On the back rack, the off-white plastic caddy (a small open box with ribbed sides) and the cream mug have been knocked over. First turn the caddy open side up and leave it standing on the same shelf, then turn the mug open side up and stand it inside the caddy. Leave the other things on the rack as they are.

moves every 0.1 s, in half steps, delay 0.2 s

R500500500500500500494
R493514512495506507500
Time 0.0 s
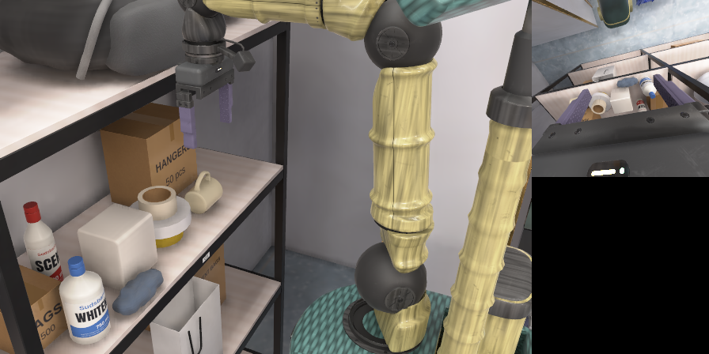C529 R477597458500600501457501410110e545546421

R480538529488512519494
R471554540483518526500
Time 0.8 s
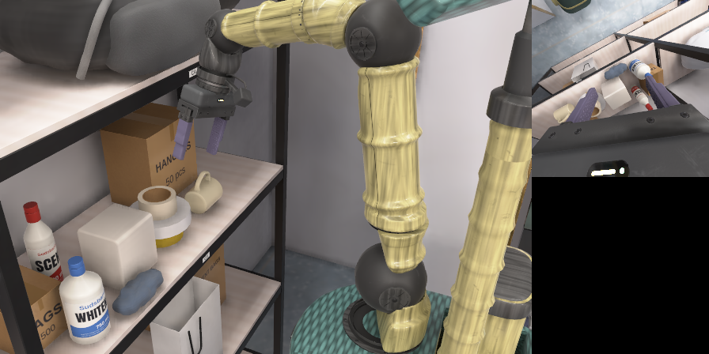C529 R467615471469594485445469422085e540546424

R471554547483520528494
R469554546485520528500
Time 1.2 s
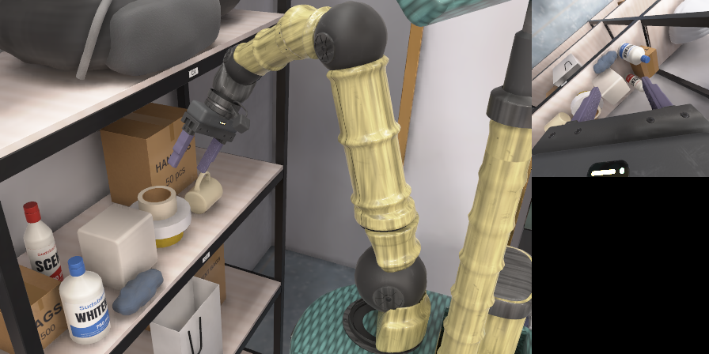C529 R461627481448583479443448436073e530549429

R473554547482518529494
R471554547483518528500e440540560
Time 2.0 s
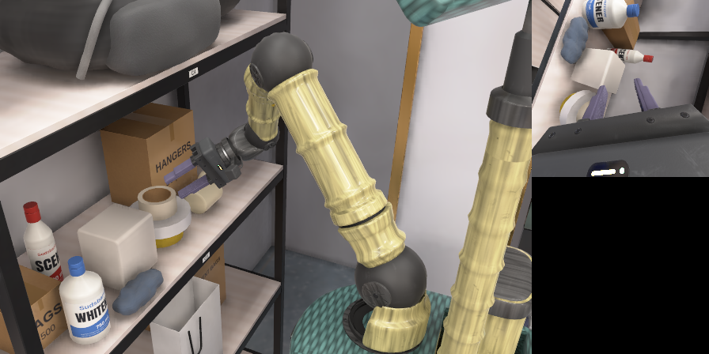C529 R449650501413547483460414468048e507565454

R478552545483518528497
R481554544482514529500
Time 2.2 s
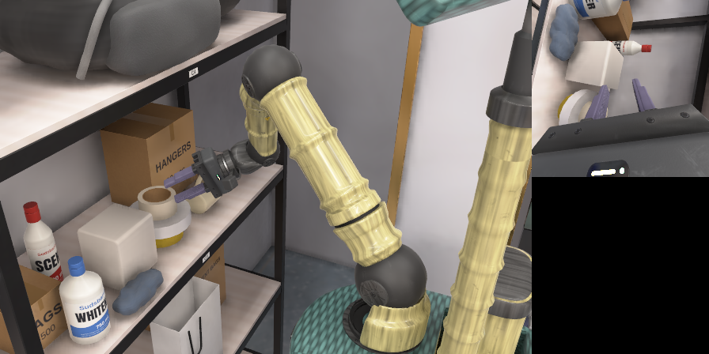C529 R447654505409539485466410474042e503572463

R481556542482512529497e478590571
R482556540480510529500e483596566
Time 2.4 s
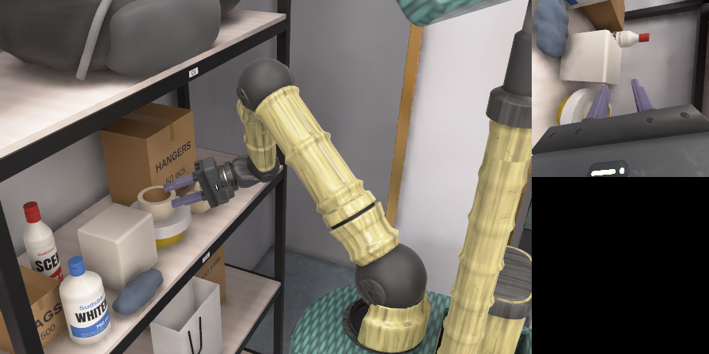C529 R444660510405528489474405483039e501580471

R486558535480506529500
R493542523487502523500
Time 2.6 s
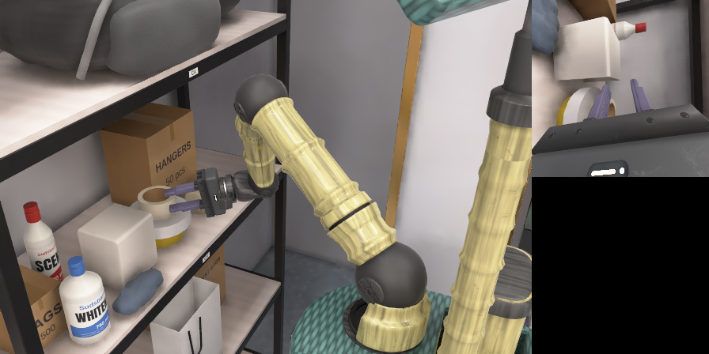C529 R442667516401514492487401492036e499590479

R500518511
R500502500499500504500
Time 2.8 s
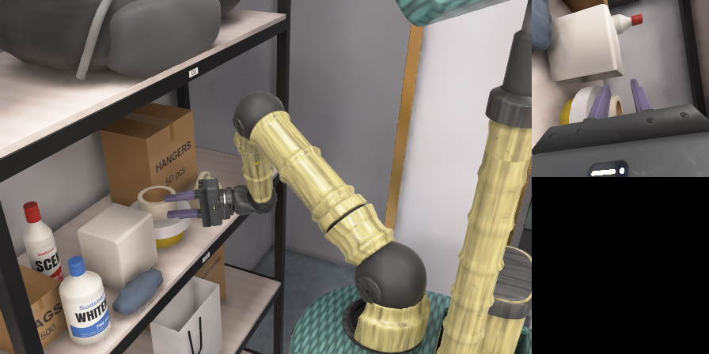C529 R440674520400503493497400499036e498600486

hold
R500500500500500500497
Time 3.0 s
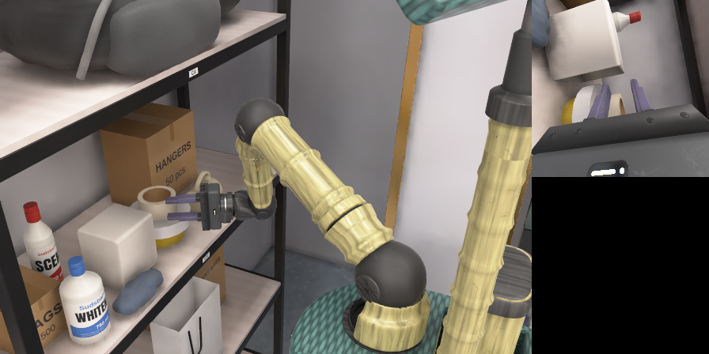C529 R440675521400500493500400500036e498605488

R472496495501498498497
R427490484501496498500
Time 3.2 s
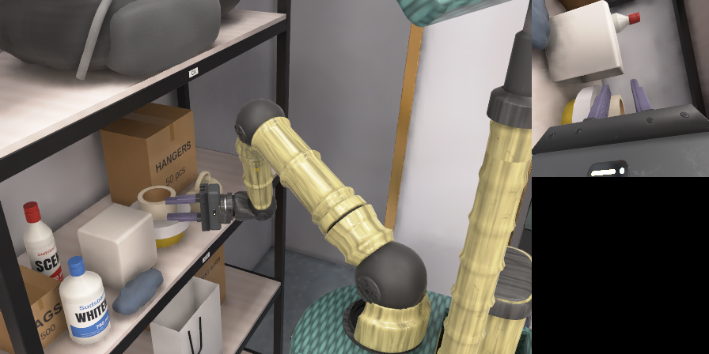C529 R440675520400499493501400500035e498605489

R397490477
R391496481498498499500
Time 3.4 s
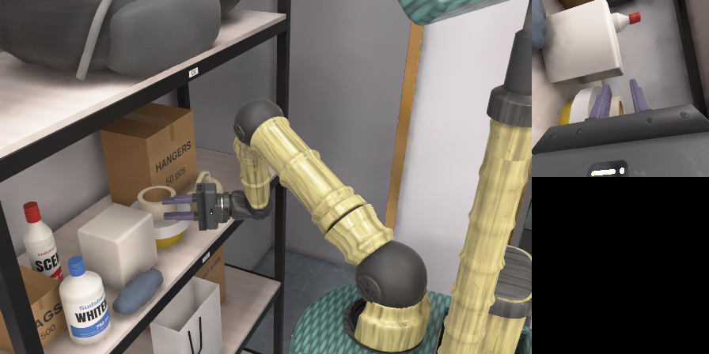C529 R436674520400500492500400500033e497605488

R415498488e465514475
R445498493
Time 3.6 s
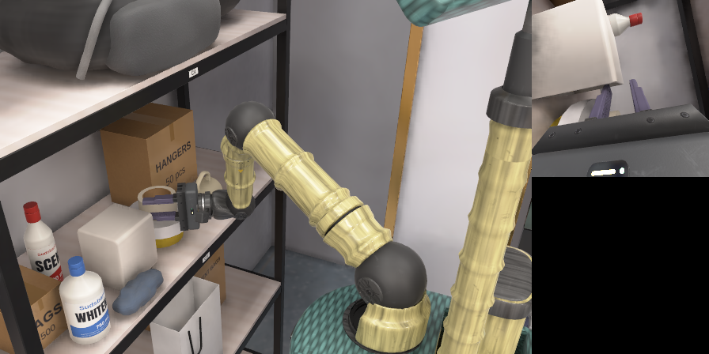C529 R424673518400500491500400500033e493605485

R471498497
R488500497
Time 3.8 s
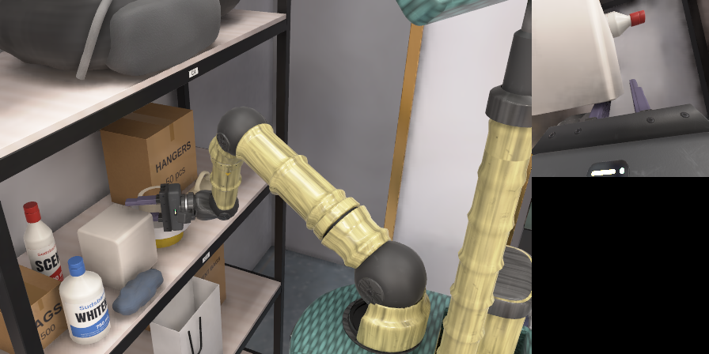C529 R417673517401500490500400501033e489607483

hold
R500500500
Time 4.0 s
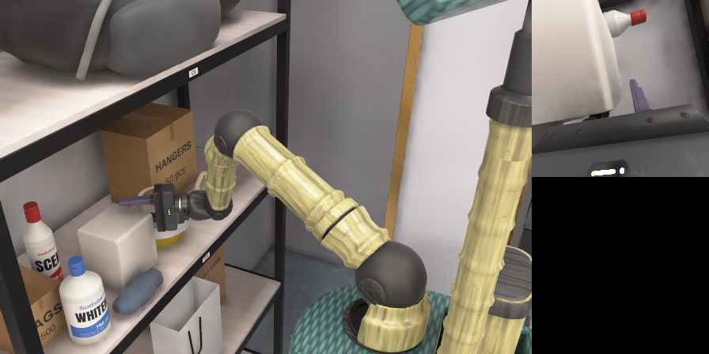C529 R413673517400500490500400501033e488608482

R500500500500500500467
hold
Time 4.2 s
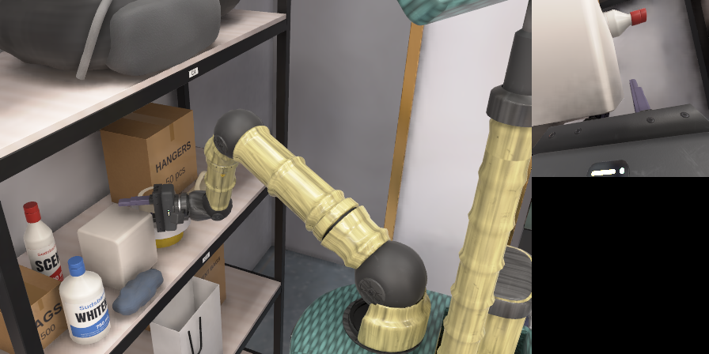C529 R413673517400500490500400501033e488608481

R500500500
hold
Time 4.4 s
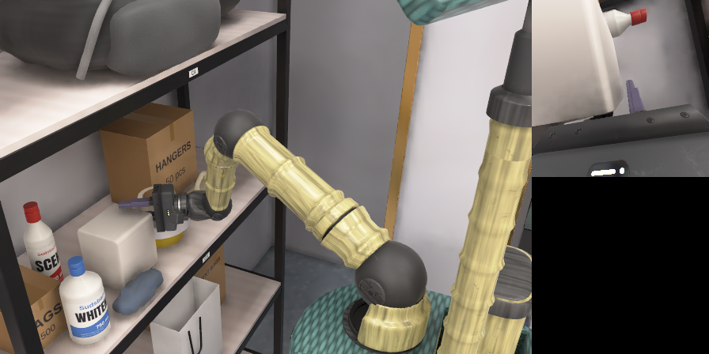C529 R413673517400500490500400501012e488608481

R500498500
hold
R500498500
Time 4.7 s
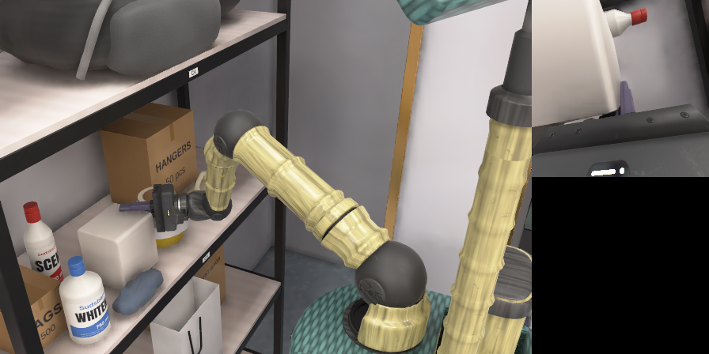C529 R413673517400500490500400501004e488608481

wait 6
R495476490505500498500
R491456479513500494500
R488450470521500491500
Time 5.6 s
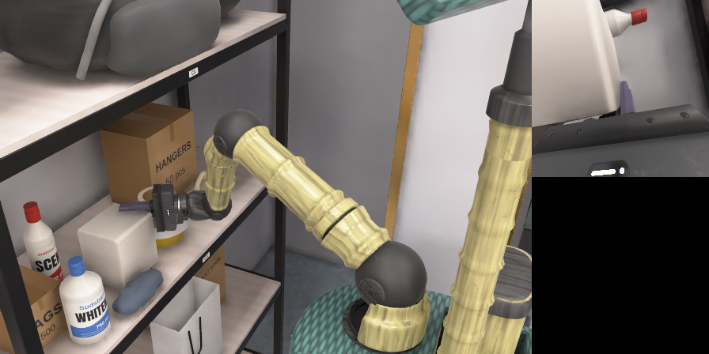C529 R413673517400500490499400500004e488608481

R486456469526500489500
R484458470529500488500
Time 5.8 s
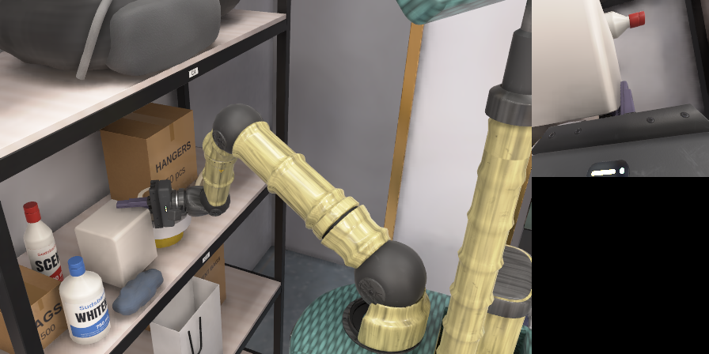C529 R412669515400503491497400496004e488603478

R484460470531500486500
R486466469534500485500
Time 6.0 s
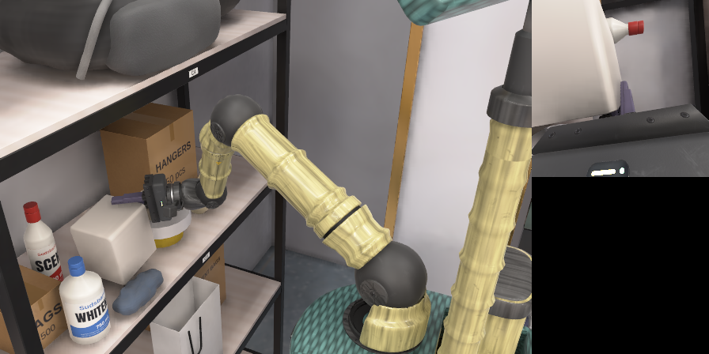C529 R411665512401507491494401489004e487597473

R486474471534500485500
R487484473534500485500
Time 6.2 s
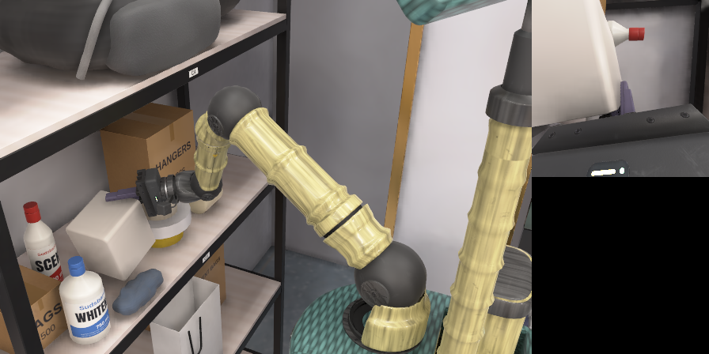C529 R408660508401515493487404474004e487591467

R487490473534500485500
R487494473534500485500e490478444
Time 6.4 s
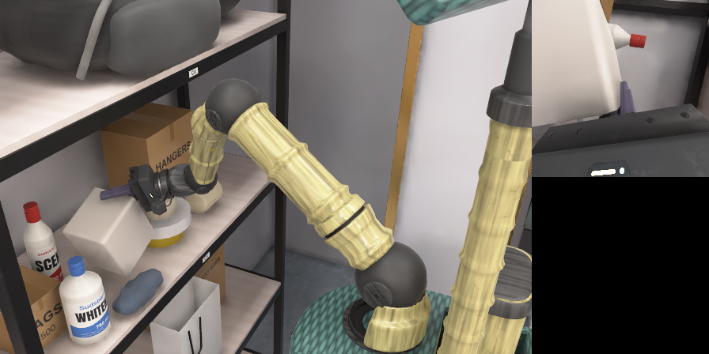C529 R407657505402522495482409462004e487586461

R489498474532500485500
R489504474532500485500
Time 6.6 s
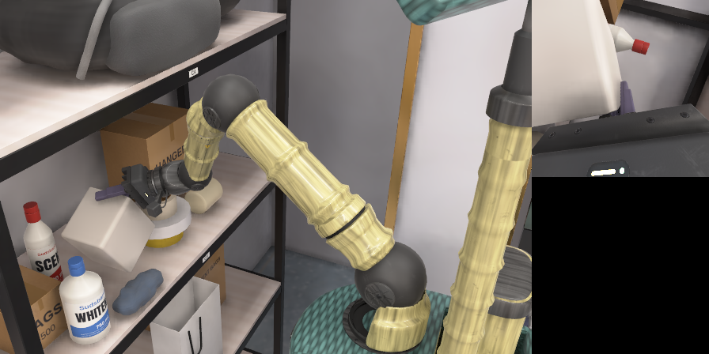C529 R406657503404526498478414453004e486582456

R490508477534500485500
R492514477534500485500
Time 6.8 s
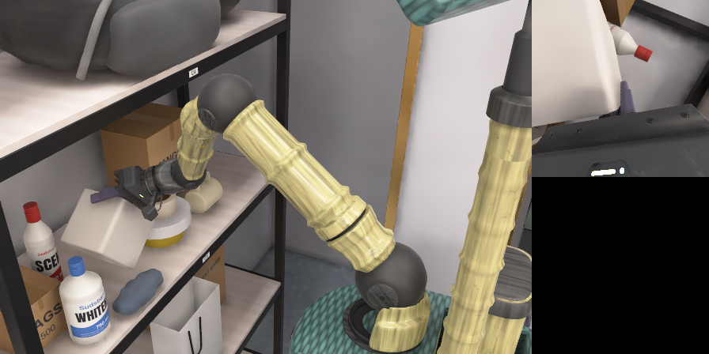C529 R404656499406534502472425441004e485580450

R492520477534500485500
R489524479534500485500
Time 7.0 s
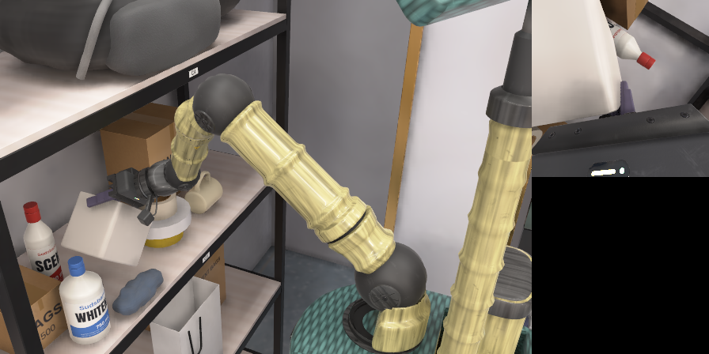C529 R402657497408538507468434432004e484579445

R491528479534500485500
R494530483534500485500
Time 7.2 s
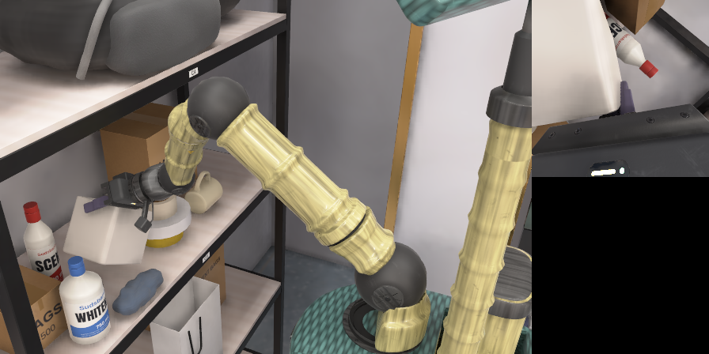C529 R402659495410541511465443426004e482579440

R494534483534500485500
R496542488532500485500
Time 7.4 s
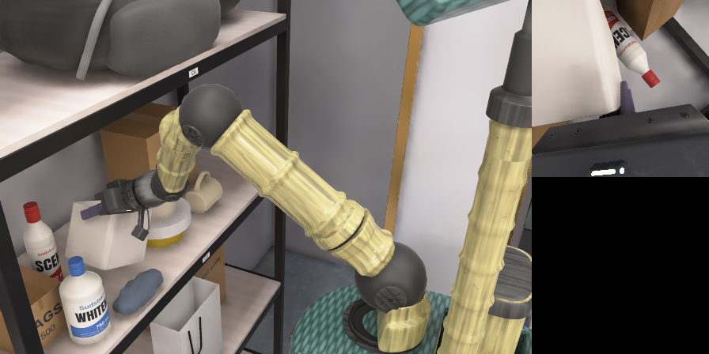C529 R400663492413546517461458418004e479580434

R498546493532500485500
R499548497534500485500
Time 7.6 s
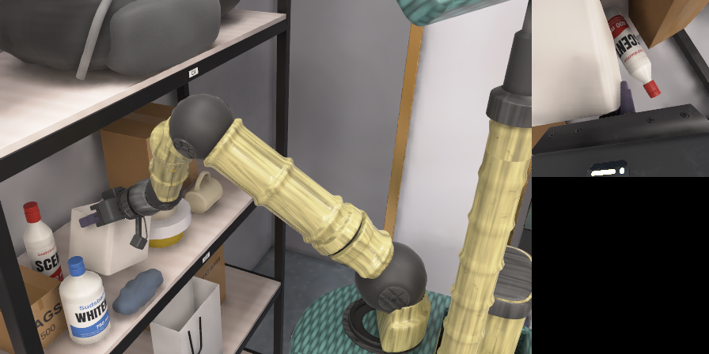C529 R400666491415548522460468414004e476583428

R499546497530502488500
R499528497518502492500
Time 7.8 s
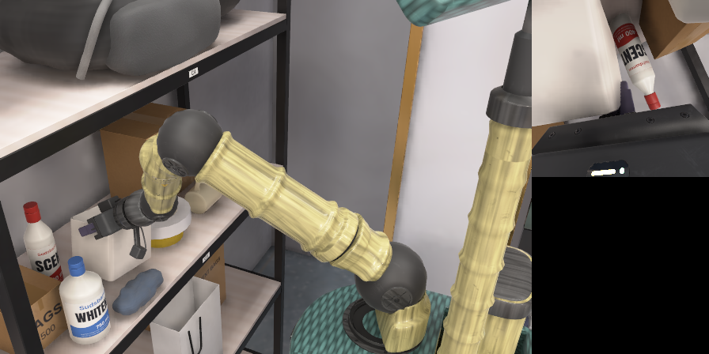C529 R399671490418550528458480411004e472587423

R501510498
hold
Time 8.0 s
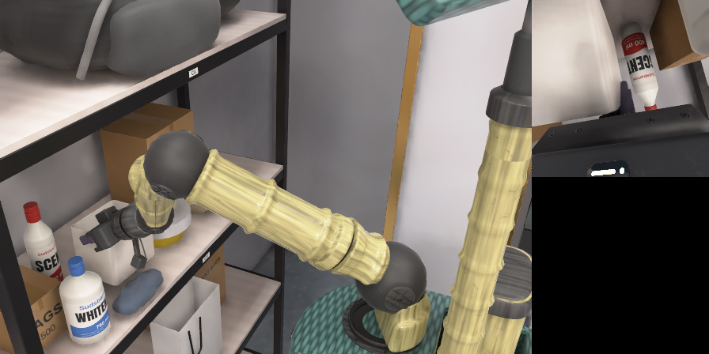C529 R399676490421551534458494410004e468593417

hold
R503512499502498501500
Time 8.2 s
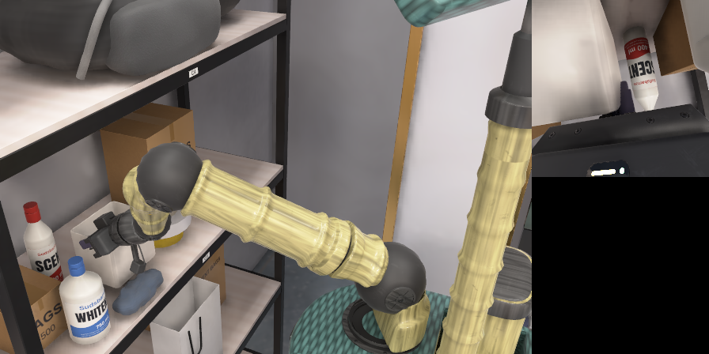C529 R398679489422551537457500410004e467595415

R503522499504498500500
R502520501
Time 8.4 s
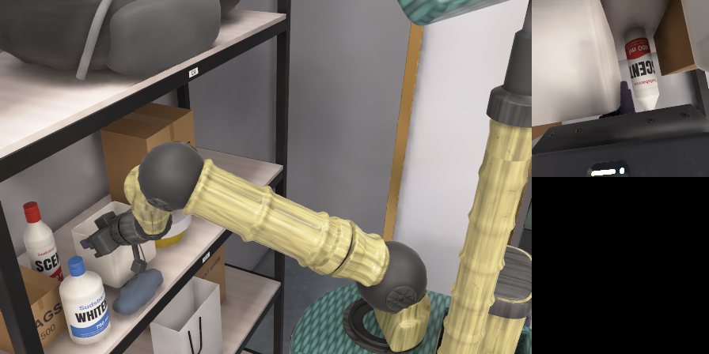C529 R399679490422551537457499410004e467595415

R500512500
R502506501
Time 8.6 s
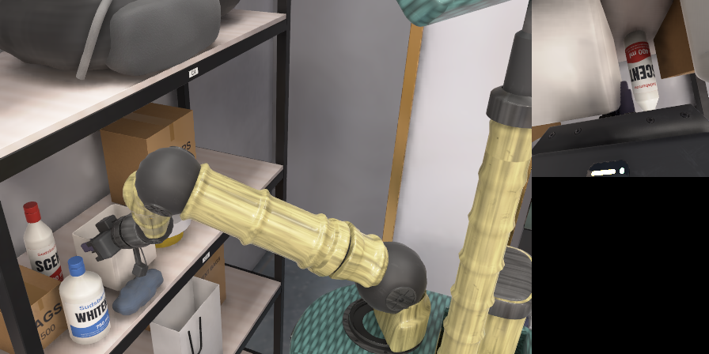C529 R399681490422550537458500409004e466598414

R502502501500500500520
hold
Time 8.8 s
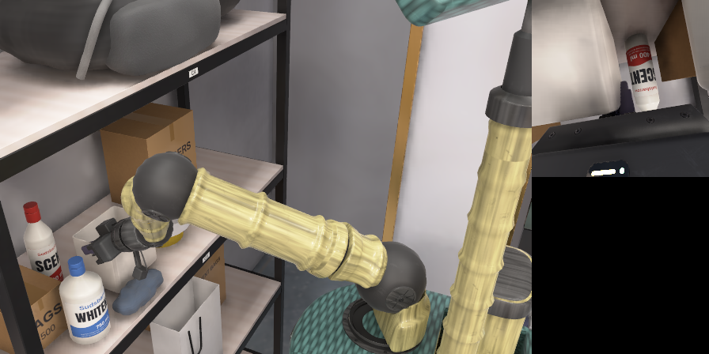C529 R399683490422550537458501409004e465599414

R500500500
hold
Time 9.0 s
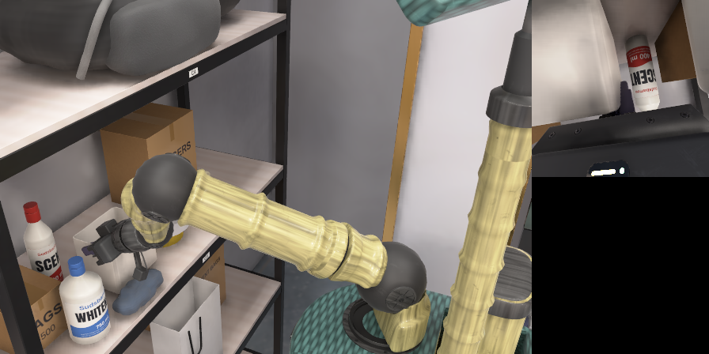C529 R399683490422550537458501409004e465599414

hold
hold
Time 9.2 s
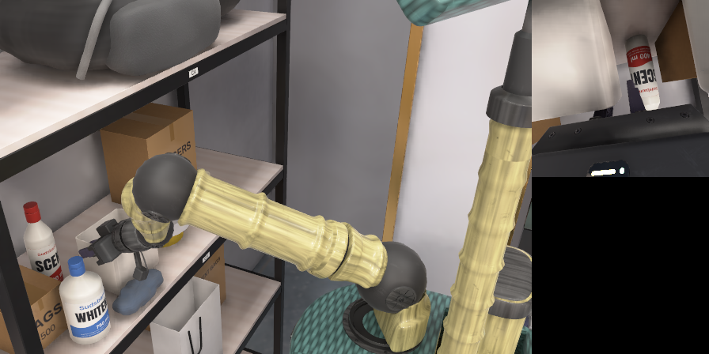C529 R399683490422550537458501409024e465599414

R528470489497502501500e521462495
R557444481494506500507e543426489
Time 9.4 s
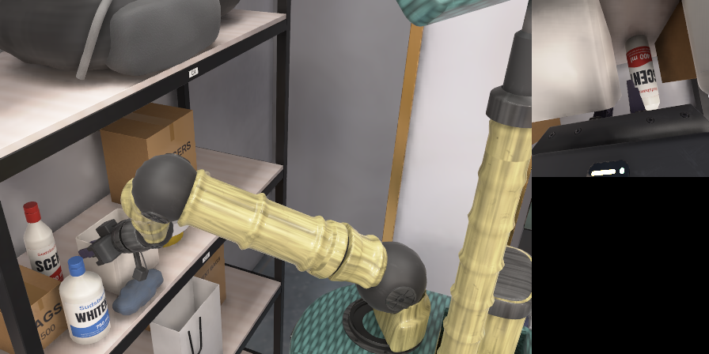C529 R399683490422550537458501409024e465600414

R573436490489510500500e551418496
R571444511485514500517e552424516
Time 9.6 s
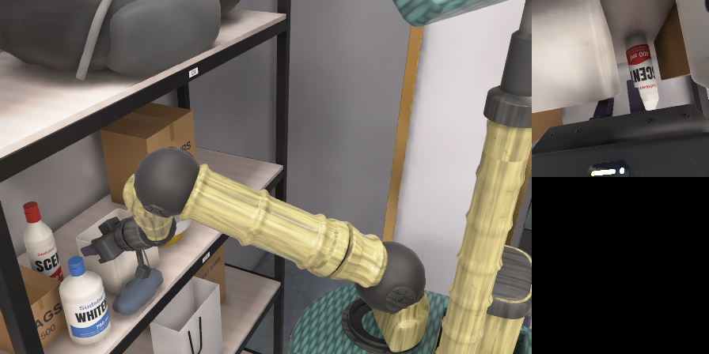C529 R402679488422550537457499410024e466597414

R571454539478518500500e556428544
R573460561475522499511e559432564
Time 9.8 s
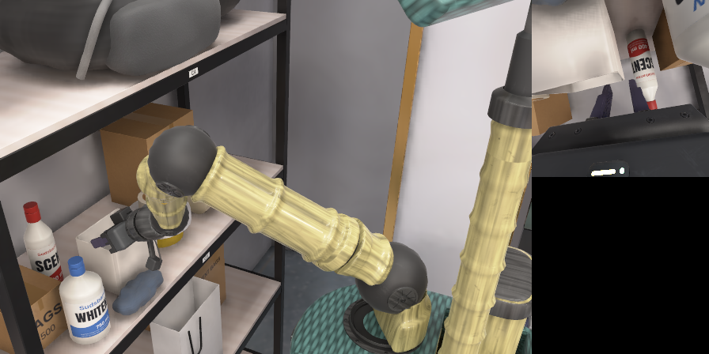C529 R411673487424552538453496412041e472588413

R576464569472522500500e562438572
R574466568472522500511e566446573
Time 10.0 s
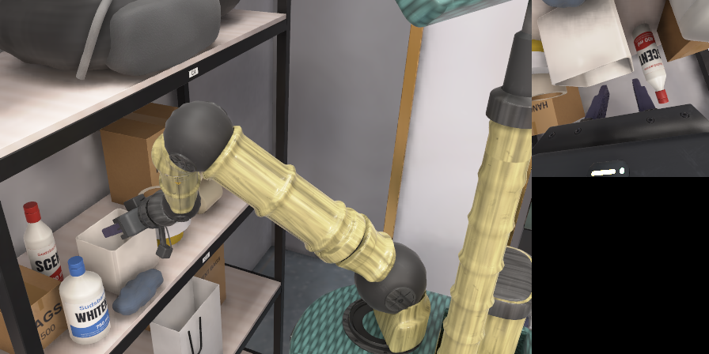C529 R416669490425554539448490415042e478580417

R569472570473524498500e565454571
R561476574473526498508
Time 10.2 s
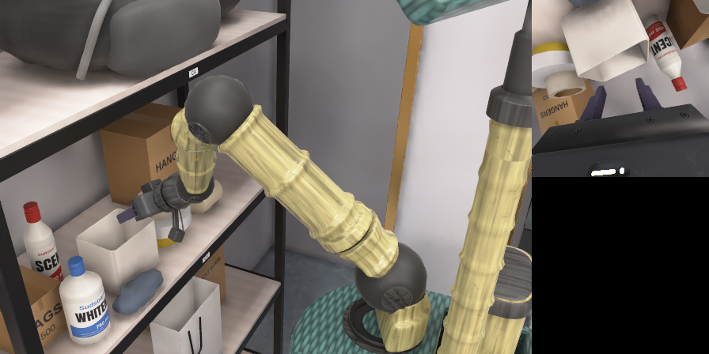C529 R426664500429559539440480423063e484573424

R556484576474526501500
R554492577474526501504
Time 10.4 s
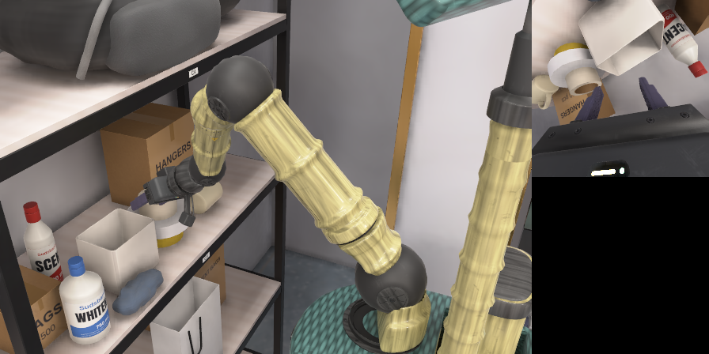C529 R434661507433563540433473431072e491568432

R547500577475528499500
R542504579477528499505
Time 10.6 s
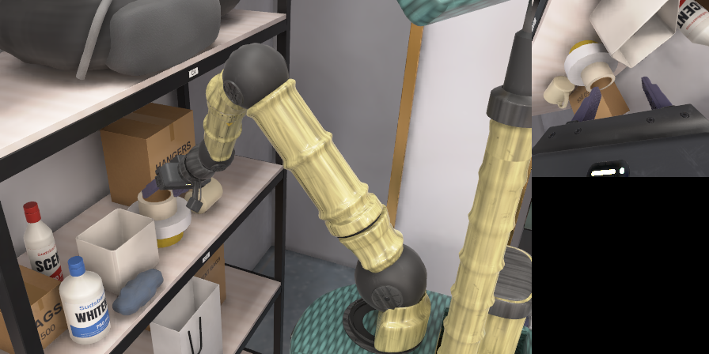C529 R438660513436566540428468438072e497565439

R538512579476528501500
R533516580476530501504
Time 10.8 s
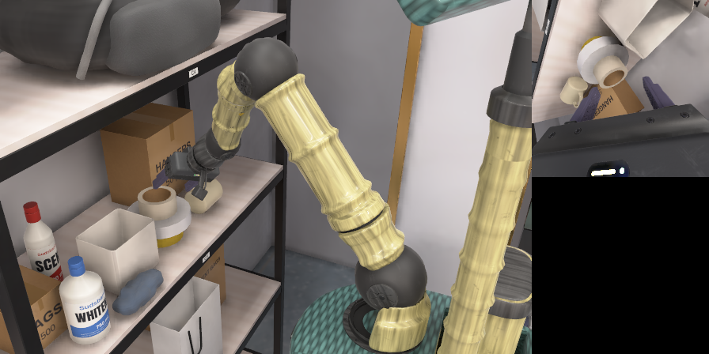C529 R445660524442571540421461452081e501565446

R531520581477530499500e481536544
R529522580477530499504e469544540
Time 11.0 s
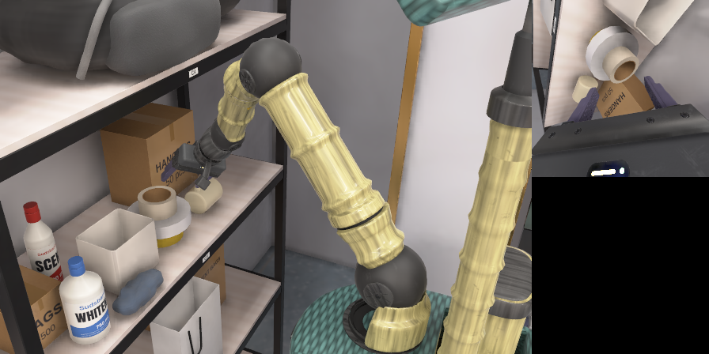C529 R449662532445574539417457465085e503566452

R527524579477530499500e469550541
R528522582477530499505e471556547
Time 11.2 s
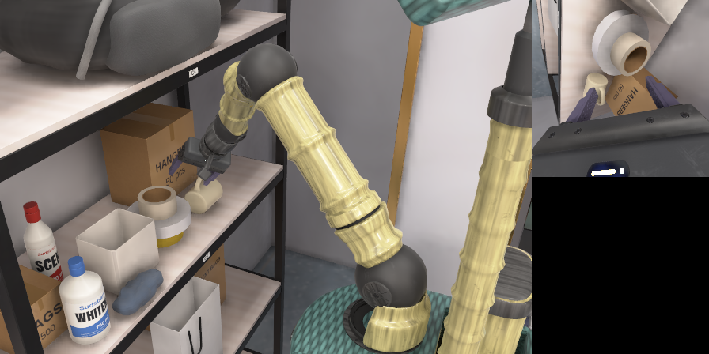C529 R453664541450578538414455478089e501570457

R528522582478530500500e474562550
R527524579478530500503
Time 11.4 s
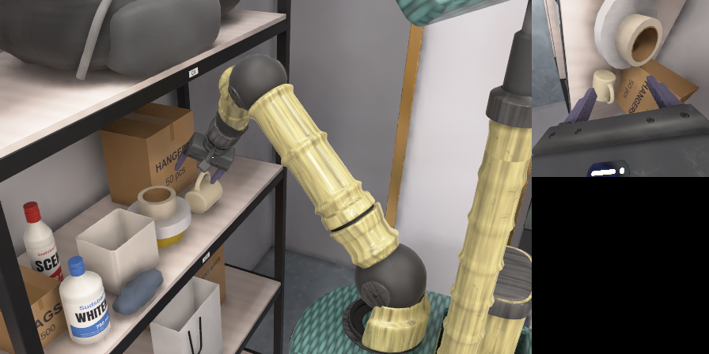C529 R456667550454581536412454492094e498576462

R523528578478530500500
R519534576478530500500
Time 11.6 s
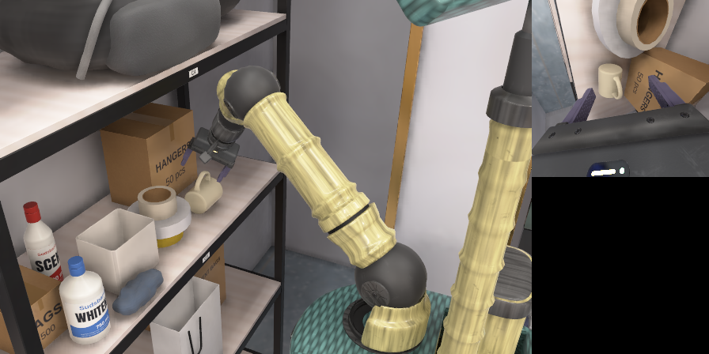C529 R459669559458584534411454506097e495582467

R513544572480528501500
R506548562482526502500
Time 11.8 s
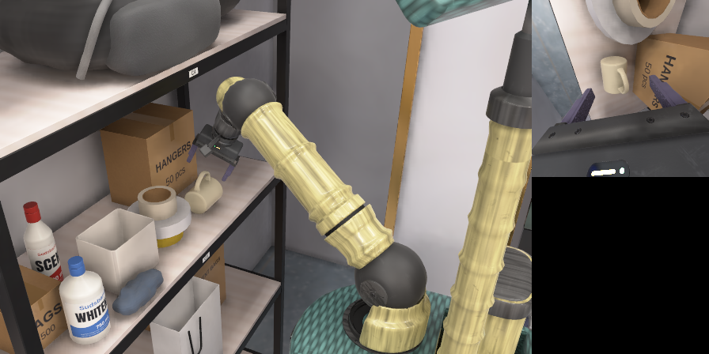C529 R461671565461587532412455516097e493590474

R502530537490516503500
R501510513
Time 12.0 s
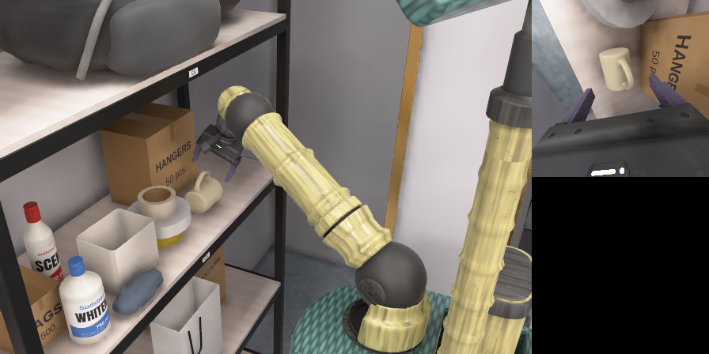C529 R463678575465589528415457532097e493600481

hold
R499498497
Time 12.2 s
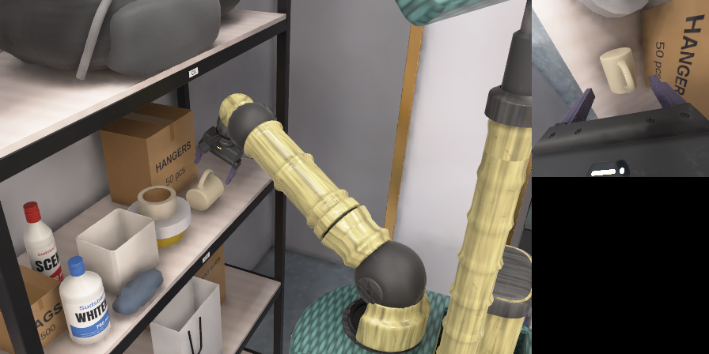C529 R464680578466590527417458537097e494607486

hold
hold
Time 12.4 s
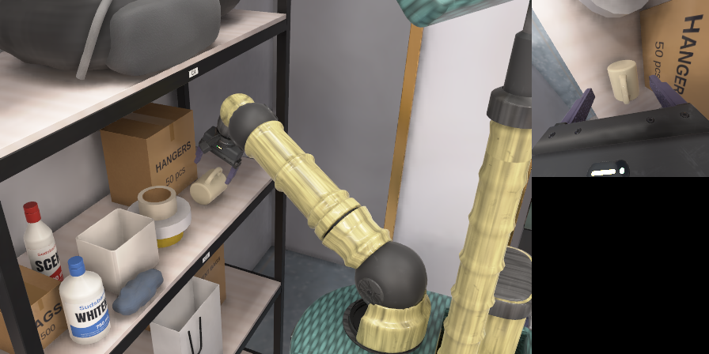C529 R464680578466590528418457537097e495607487

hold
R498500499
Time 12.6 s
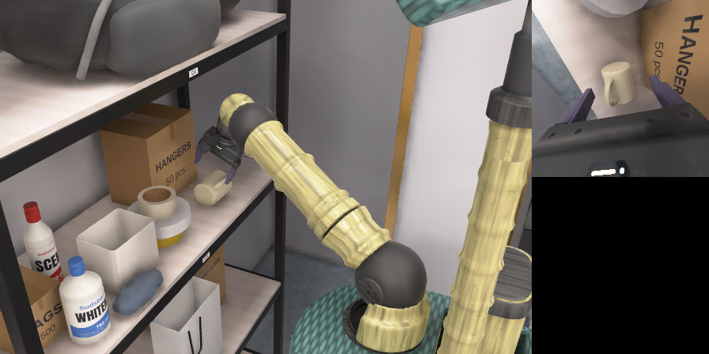C529 R464680578466590528418457537097e495607487

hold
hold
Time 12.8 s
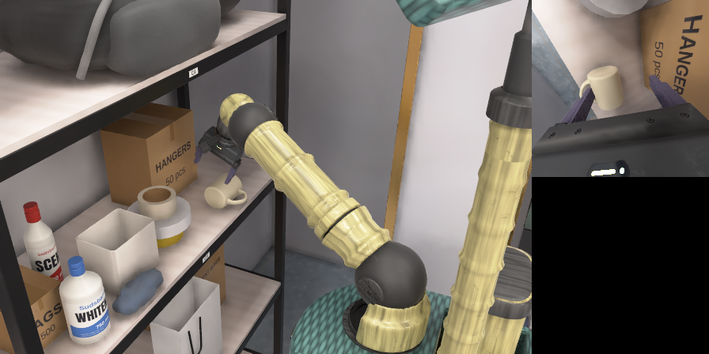C529 R464680578466590528418457537097e495607487

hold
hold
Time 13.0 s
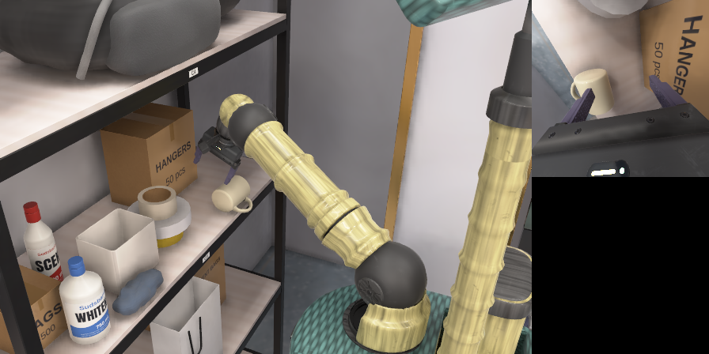C529 R463680578466590528418457537097e494607487

R532504506492504488500
R559512515485508479503
R566518517483510478500
